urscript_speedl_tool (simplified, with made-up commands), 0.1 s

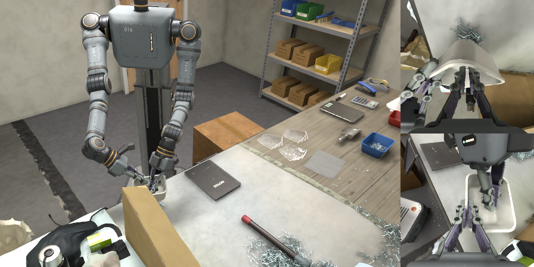R -187 833 906, 75 66 1, 16 -18 -97, 2. L -158 835 852, -33 82 -47, 82 0 -58, 7. Camera 930, 2 56 83, 100 -3 0

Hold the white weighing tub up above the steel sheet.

right: speedl(in_tool([0.000, 0.000, 0.000, 0.00, 0.00, 0.00]), a=5)
right: rq_move(255)
left: speedl(in_tool([0.000, 0.000, 0.000, 0.00, 0.00, 0.00]), a=5)
left: rq_move(255)
